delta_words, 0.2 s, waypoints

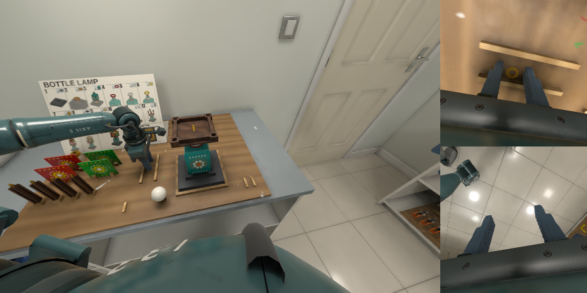R 425 204 184, -1 100 0, 64 0 77, 63. L -284 451 385, 1 100 0, 21 0 -98, 32. Base. Head 12 43. Camera 475, 0 68 73, 100 0 0

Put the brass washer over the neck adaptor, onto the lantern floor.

L right 1 close 32 B500500500
